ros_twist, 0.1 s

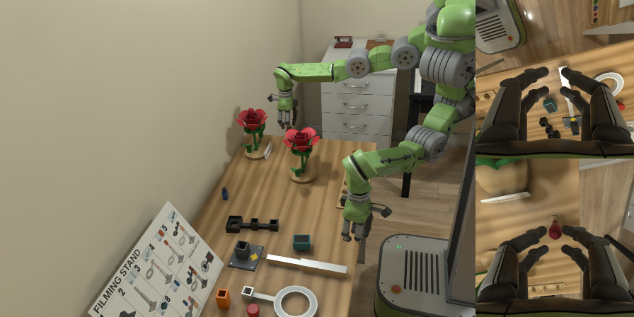R 667 -191 110, 1 0 -100, -14 -99 0, 22, tips 18 -19 147, 18 19 147, -18 19 147, -18 -19 147. L 282 496 165, 0 0 -100, 26 97 0, 18, tips 18 17 147, 18 -17 146, -18 -17 147, -18 17 147. Base. Camera 197 1406 1094, 35 -75 -56, -93 -33 -14

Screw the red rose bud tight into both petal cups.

right_twist: {linear: {x: -0.002, y: -0.004, z: -0.022}, angular: {x: 0.00, y: 0.00, z: 0.00}}
right_gripper: {position: 0.022}
right_thumb: {thumb_x: 0.000, thumb_y: 0.000, thumb_z: 0.000}
right_index: {index_x: 0.000, index_y: 0.000, index_z: 0.000}
right_middle: {middle_x: 0.000, middle_y: 0.000, middle_z: 0.000}
right_ring: {ring_x: 0.000, ring_y: 0.000, ring_z: 0.000}
left_twist: {linear: {x: 0.000, y: 0.000, z: 0.000}, angular: {x: 0.00, y: 0.00, z: 0.00}}
left_gripper: {position: 0.018}
left_thumb: {thumb_x: 0.000, thumb_y: 0.000, thumb_z: 0.000}
left_index: {index_x: 0.000, index_y: 0.000, index_z: 0.000}
left_middle: {middle_x: 0.000, middle_y: 0.000, middle_z: 0.000}
left_ring: {ring_x: 0.000, ring_y: 0.000, ring_z: 0.000}
cmd_vel: {linear: {x: 0.000, y: 0.000}, angular: {z: 0.00}}
